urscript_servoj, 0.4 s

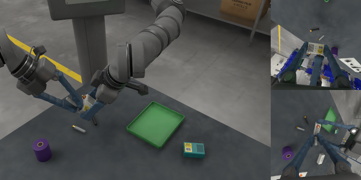R joints 93 45 -97 93 -81 65 -153, 583 -107 133, 7 60 -80, 8 79 60, 8. L joints 79 4 -71 49 -115 117 76, 573 -67 111, -38 -41 -83, 89 -39 -22, 59. Camera 1153 -84 653, -74 20 -65, 26 97 1
servoj([1.6147, 0.7896, -1.6996, 1.6227, -1.4095, 1.1371, -2.6733]) # right
rq_move(239) # right
servoj([1.3752, 0.0689, -1.2419, 0.8561, -2.0118, 2.0432, 1.3298]) # left
rq_move(135) # left

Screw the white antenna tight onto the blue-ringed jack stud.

servoj([1.6619, 0.7829, -1.7657, 1.6257, -1.3653, 1.1012, -1.8111]) # right
rq_move(255) # right
servoj([1.3750, 0.0696, -1.2415, 0.8572, -2.0118, 2.0427, 1.3305]) # left
rq_move(163) # left
